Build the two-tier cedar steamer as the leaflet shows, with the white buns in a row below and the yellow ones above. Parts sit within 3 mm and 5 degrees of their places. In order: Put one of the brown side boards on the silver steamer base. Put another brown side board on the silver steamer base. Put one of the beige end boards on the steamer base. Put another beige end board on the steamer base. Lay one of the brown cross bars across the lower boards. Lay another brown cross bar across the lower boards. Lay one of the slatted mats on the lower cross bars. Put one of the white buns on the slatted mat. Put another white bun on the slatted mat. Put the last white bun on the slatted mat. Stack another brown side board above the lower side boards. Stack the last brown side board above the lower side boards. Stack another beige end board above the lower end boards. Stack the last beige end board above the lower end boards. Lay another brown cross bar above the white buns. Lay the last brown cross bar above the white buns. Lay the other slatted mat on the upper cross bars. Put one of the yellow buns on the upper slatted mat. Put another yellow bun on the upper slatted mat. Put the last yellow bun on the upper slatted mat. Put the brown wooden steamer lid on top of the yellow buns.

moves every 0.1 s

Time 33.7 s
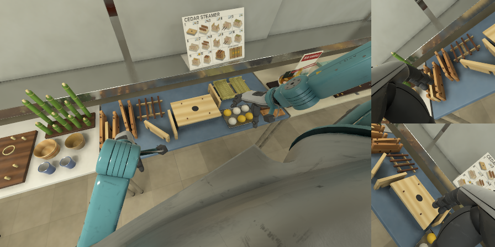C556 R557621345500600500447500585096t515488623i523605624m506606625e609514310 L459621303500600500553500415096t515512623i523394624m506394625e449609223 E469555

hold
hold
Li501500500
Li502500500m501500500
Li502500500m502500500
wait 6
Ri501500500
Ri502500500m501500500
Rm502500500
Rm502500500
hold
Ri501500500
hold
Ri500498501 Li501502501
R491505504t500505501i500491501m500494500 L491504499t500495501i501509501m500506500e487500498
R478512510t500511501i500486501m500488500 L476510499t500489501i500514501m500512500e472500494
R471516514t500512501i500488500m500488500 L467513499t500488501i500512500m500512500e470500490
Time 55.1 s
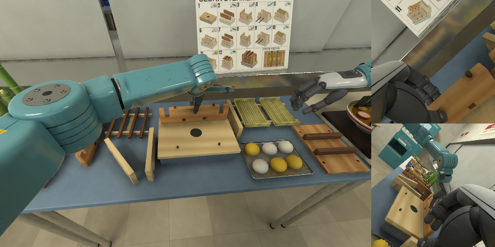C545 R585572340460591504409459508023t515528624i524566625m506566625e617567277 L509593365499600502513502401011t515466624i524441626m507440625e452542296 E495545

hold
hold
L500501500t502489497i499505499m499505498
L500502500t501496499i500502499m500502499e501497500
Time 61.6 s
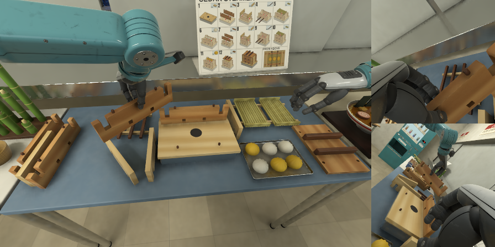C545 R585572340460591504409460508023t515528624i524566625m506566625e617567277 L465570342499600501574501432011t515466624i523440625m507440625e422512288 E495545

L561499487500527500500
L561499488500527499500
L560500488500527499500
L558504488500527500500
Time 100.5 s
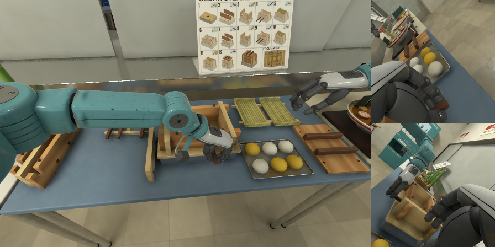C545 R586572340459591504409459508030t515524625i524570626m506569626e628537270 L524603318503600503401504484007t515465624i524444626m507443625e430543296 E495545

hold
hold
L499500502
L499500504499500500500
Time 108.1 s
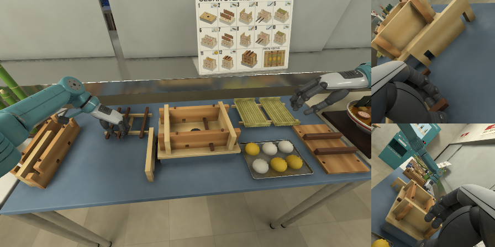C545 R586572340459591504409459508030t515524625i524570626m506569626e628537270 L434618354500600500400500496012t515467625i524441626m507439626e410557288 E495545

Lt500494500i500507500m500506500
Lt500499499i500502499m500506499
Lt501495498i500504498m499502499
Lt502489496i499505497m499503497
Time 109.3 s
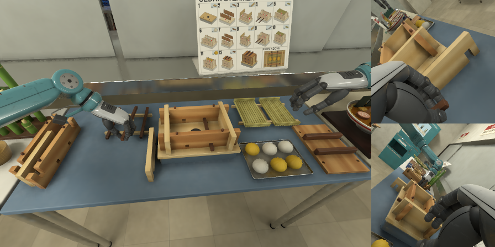C545 R586572340459591504409459508030t515524625i524570626m506569626e628537270 L448603339500600501400500495007t514465625i524444626m506442625e393549278 E495545

L543473459
L543473459500499499500e493484495
L543473460500499499500e497481499
L543472460499499499500
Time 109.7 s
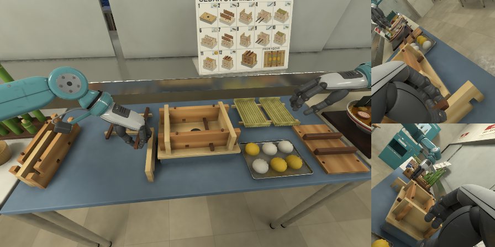C545 R586572340459591504409459508030t515524625i524570626m506569626e628537270 L467591321501600501400501494007t514465625i524444626m506442625e389542275 E495545

L543473460499499499500
L544473460500499498500
L543473459500499498500
L543473459499499499500e519475513
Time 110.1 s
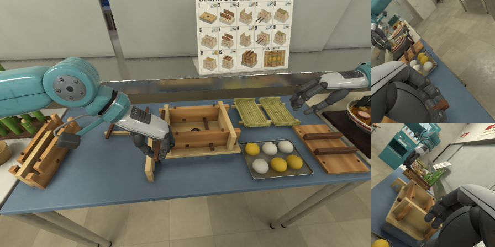C545 R586572340459591504409459508030t515524625i524570626m506569626e628537270 L485580304502600501400502492007t514465625i524444626m506442625e393534279 E495545

L543474460499499499500e526473515
L541482461e529476515
L536502466500499499500
L527522474
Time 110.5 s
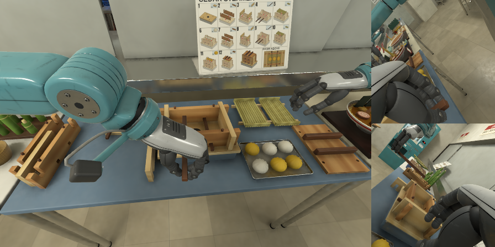C545 R586572340459591504409459508030t515524625i524570626m506569626e628537270 L503574288502600501400502491007t514465625i524444626m506442625e405525285 E495545

L515537485499499499500
L505545494
L501548499
L500545500e502528503
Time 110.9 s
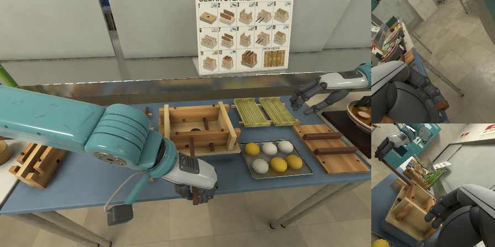C545 R586572340459591504409459508030t515524625i524570626m506569626e628537270 L507589284503600500401503490007t514465625i524444626m506442625e410535289 E495545

L500536500e502521502
L499525500
L499512500
hold
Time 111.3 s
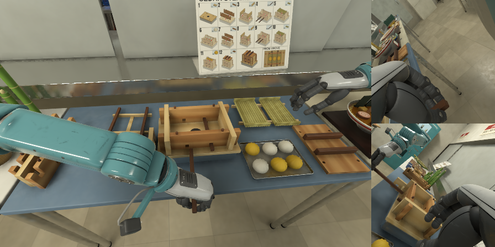C545 R586572340459591504409459508030t515524625i524570626m506569626e628537270 L507603284503600500401503490007t514465625i524444626m506442625e410541289 E495545

L500500500
hold
L500500501501499500500
L501500502502495500500
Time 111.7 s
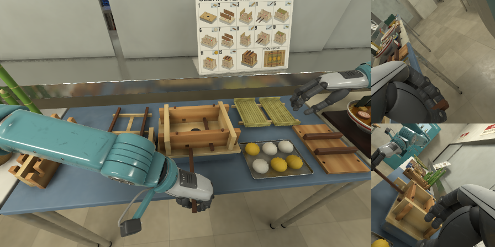C545 R586572340459591504409459508030t515524625i524570626m506569626e628537270 L507603284503600500401503489007t514465625i524444626m506442625e410542289 E495545

L501501503503493500500
L501501502
hold
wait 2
L500500501
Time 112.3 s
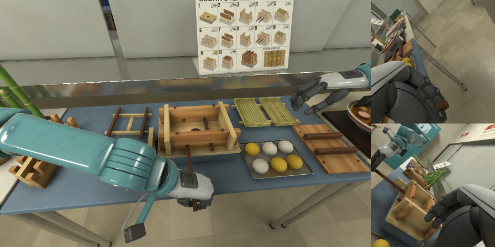C545 R586572340459591504409459508030t515524625i524570626m506569626e628537270 L507603285503600503401504483007t514465625i524444626m506442625e411543290 E495545

L499500503500500501500
L499500505
L499501505
L500501505
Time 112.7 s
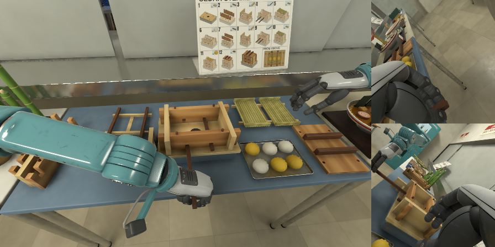C545 R586572340459591504409459508030t515524625i524570626m506569626e628537270 L507603287502600503401503483007t514465625i524444626m506442625e411543290 E495545

L500500506
L500499505
L499500505
L499500505
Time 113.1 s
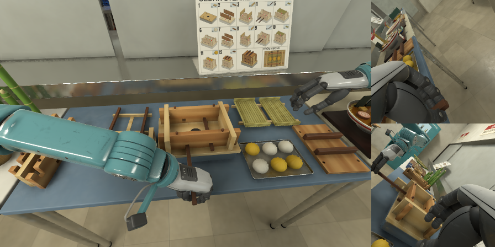C545 R586572340459591504409459508030t515524625i524570626m506569626e628537270 L507603289502600503401503483007t514465625i524444626m506442625e410542290 E495545

L499500506
hold
Lt503485495
hold
hold
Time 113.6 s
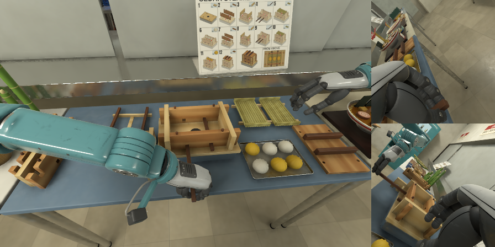C545 R586572340459591504409459508030t515524625i524570626m506569626e628537270 L506603290502600503401503483007t515465625i524444626m506442625e410542289 E495545

L499500511
L498500522
L497500531
L497500534
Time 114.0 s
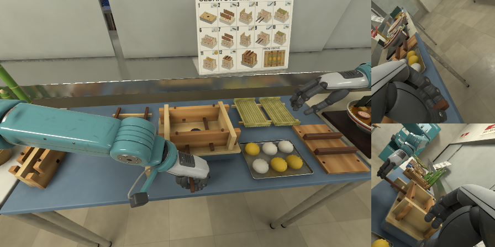C545 R586572340459591504409459508030t515524625i524570626m506569626e628537270 L506603298502600503401503483007t515465625i524444626m506442625e410541289 E495545

L497500536e503496501
L497500535e503497501
L497500530e505501502
L498500523e504503502
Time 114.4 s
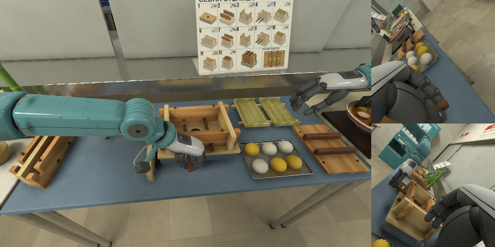C545 R586572340459591504409459508030t515524625i524570626m506569626e628537270 L504604313502600503401503483007t515465625i524444626m506442625e411541290 E495545

L499500513
hold
L500500501
hold
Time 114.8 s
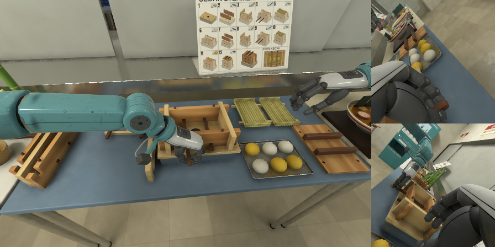C545 R586572340459591504409459508030t515524625i524570626m506569626e628537270 L504603316502600503401503483007t515465625i524444626m506442625e412541290 E495545

L500500500
hold
L499500502
L499500505
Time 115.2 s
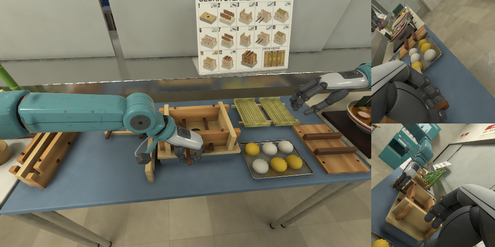C545 R586572340459591504409459508030t515524625i524570626m506569626e628537270 L504604317502600503401503483007t515465625i524444626m506442625e412541290 E495545

L500500506
L500500506500501500500
L499500506
L499500506
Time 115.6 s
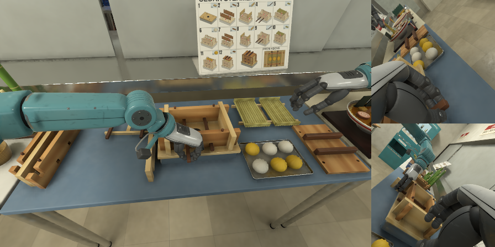C545 R586572340459591504409459508030t515524625i524570626m506569626e628537270 L503604319502600503401503484007t515465625i524444626m506442625e413542291 E495545

L500500505
L500500505
L500500506
L499500506
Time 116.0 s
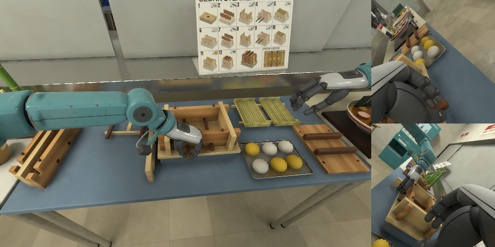C545 R586572340459591504409459508030t515524625i524570626m506569626e628537270 L503604321502600503401503484007t515465625i524444626m506442625e413543291 E495545

L499500506
L500500505
L500500503
hold
